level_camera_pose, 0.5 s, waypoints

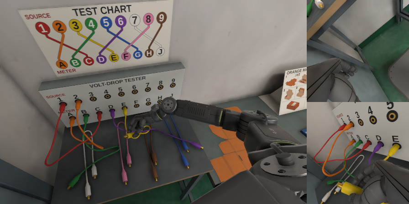R -90 548 326, -49 45 -75, -71 28 64, 13, tips 12 27 104, 20 52 105, 4 54 105, -9 36 47, -19 35 43. L -232 781 -111, 9 94 -34, 37 -34 -86, 81, tips 13 10 103, 18 -89 104, 3 -90 105, -11 -90 102, -24 -88 86. Base. Head -26 47. Camera 1574, 0 73 68, 100 0 0
R477637331451545425429528564013t500500500i500500500m500500500r500500500l500500500 L442695222509594466537466414081t500500500i500500500m500500500r500500500l500500500 B500500500 E500500

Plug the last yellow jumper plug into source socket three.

R465620336419513443462561569000t504525490i498488496m500487494r501499501
